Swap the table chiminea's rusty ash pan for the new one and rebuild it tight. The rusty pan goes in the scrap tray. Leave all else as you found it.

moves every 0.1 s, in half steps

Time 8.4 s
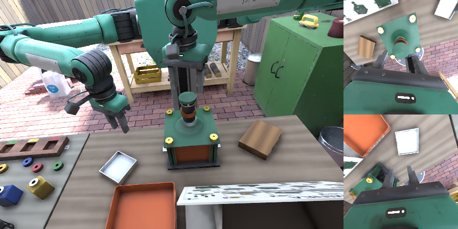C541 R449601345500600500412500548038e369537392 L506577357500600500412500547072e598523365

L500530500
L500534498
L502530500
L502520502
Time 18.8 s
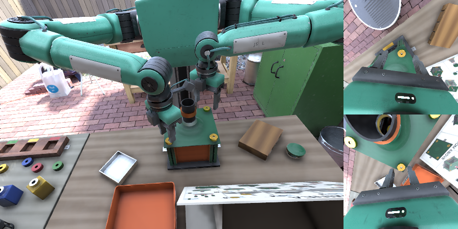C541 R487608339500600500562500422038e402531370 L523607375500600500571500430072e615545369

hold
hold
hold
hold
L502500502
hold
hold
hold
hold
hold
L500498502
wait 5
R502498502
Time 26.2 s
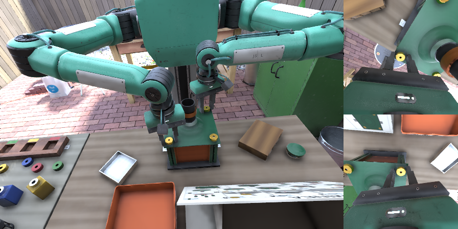C541 R487615339500600500401500488032e401541368 L523613374500600500403500475033e616555370

R500496502500608500500 L500498502500608500500
R500496502500608498500 L500498504500608500500
R500498502500608498500e502494500 L500498504500606500500e498490500
R500500502500608500500 L500498502500608500500
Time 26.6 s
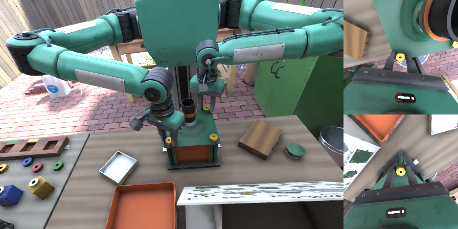C541 R488614339500600500424500565032e401540368 L523613374500600500415500553033e616553369

R500498502500608500500 L500498502500608500500
R500498502500608500500 L500498502500608500500
R500498502500608500500 L500498502500608500500e498488498
R500498502500608500500e506492498 L500498502500608500500
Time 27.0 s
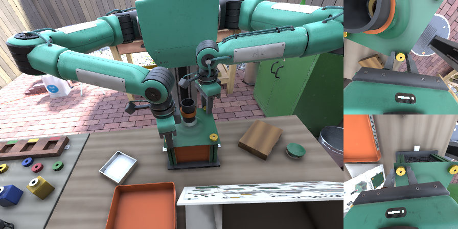C541 R488615339500600500495500600032e401539368 L523614374500600500482500598033e616552369

R500498502500606500500 L500498502500606500500
R500496502500608500500 L500498502500608500500
R500502504500608500500 L500502502500608500500
R500498502500608500500e502494500 L500498500500608500500
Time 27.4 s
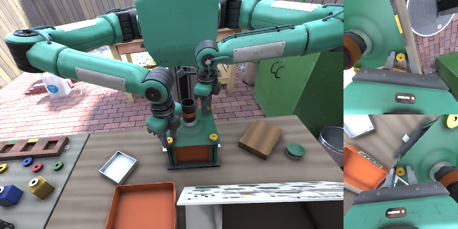C541 R488615339500600500570500572032e402538368 L523613374500600500559500580033e616550369

R500498502500608500500 L500498502500608500500
R500496502500608500500 L500498504500608502500
R500498502500608500500 L500498502500608502500
R498500502500608500500e502490500 L500498502500608500500e498492498
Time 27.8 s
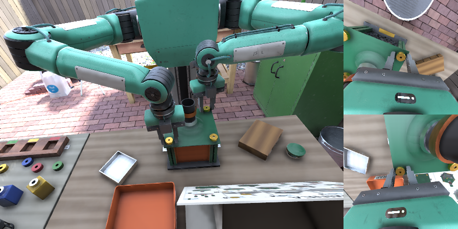C541 R488615339500600500600500498032e402536368 L524613374500600500599500511033e616550369

R498500502500608500500 L500498502500608500500
R500496502500610500500 L500498502500608500500
R500498502500608500500 L500500502500606500500e500496498
R500498502500608500500 L500500502500608500500
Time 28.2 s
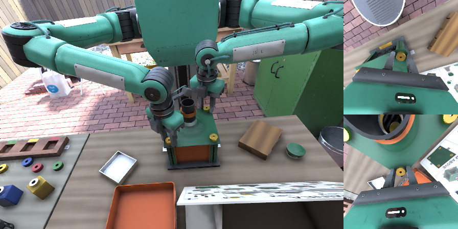C541 R487614339500600500566500425032e403533368 L523613374500600500576500435033e615548369

R500498502500606500500 L500500502500608502500
R500500502500608500500 L500498502500608502500
R500498502500602500500 L500496502500600500500
R500498502500562500500 L500498502500562500500
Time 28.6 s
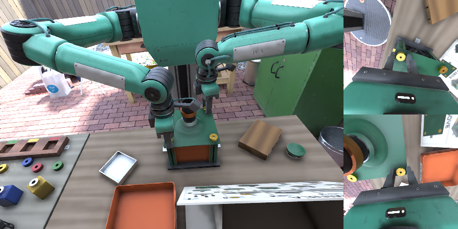C541 R487615339500600500497500400032e403532368 L523613374500600500511500401033e615547369

R500498502500522500500 L500498502500522500500
L500498502
hold
R500498502500496500467 L500500502500496500467
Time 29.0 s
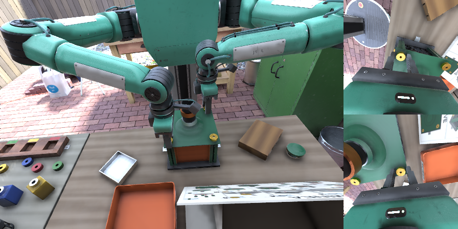C541 R487615339500600500493500400028e403532368 L523613374500600500507500400033e615547369

R500498502500484500500 L500500502500484500500
R500498502500464500500 L500498502500466500500
R500498502500434500500 L500498502500434500500
R500498502500406500500 L500498502500406500500
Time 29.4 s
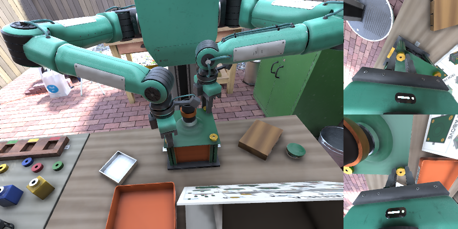C541 R487615339500600500530500405024e403533368 L524613374500600500544500410024e616548369

R500498502500394500500 L500498502500394500500
R500498502500392500500e502506498 L500498502500394498500e498502500
R500498502500392500500 L500498502500392498500
R500498502500392500500 L500498504500392498500
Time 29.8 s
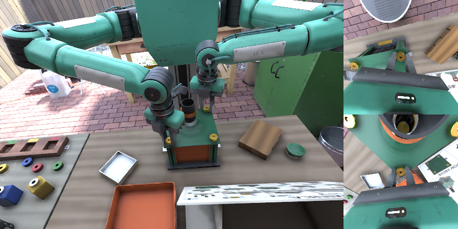C541 R487614339500600500590500457024e402535368 L524613374500600500595500470024e616550369

R500498502498392500500 L498498504500392498500
R500498502498392500500e502506498 L498498504500392498500e498504496
R502498502498390500500 L498498504500392498500
R502498502498390500500 L498498504500392498500
